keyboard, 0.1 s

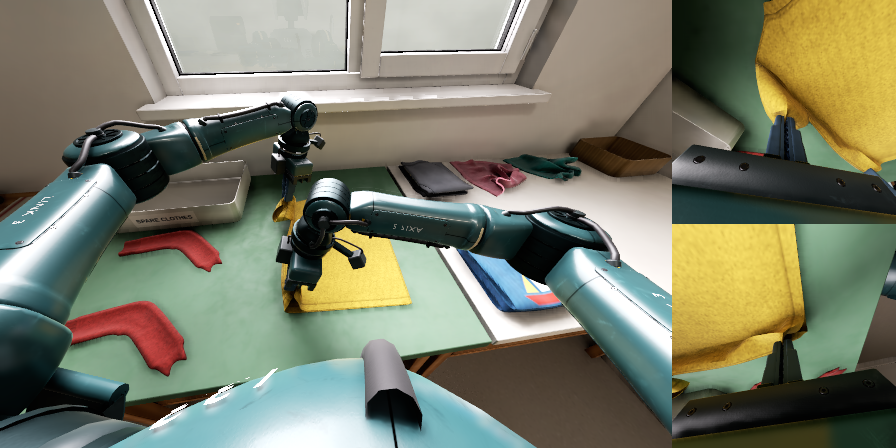R -90 389 246, -38 93 -1, 5 1 -100, 2. L -127 345 480, -25 97 -2, 57 13 -81, 2. Base. Head 10 43. Camera 441, 0 68 73, 100 0 0

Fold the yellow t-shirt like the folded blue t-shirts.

R> d5 r2 w1 j1 z3 L> d9 r3 j1
